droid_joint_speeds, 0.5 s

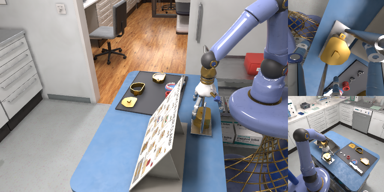R joints -50 14 -22 126 8 41 22, 368 174 100, 1 0 -100, 100 0 1, 142, tips 0 -82 146, 71 41 147, -71 41 146. Torso joints 571. Base. Camera 437 1065 779, 19 -80 -57, -98 -21 -4

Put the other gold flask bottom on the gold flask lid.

[-0.05, -0.31, -0.02, -0.21, -0.19, 0.49, 0.17, 0.23, 0.000, 0.035, 0.001, -0.037, -0.020, 0.002, 0.040, -0.022, 0.001, 0.000, 0.000, 0.000, 0.000]
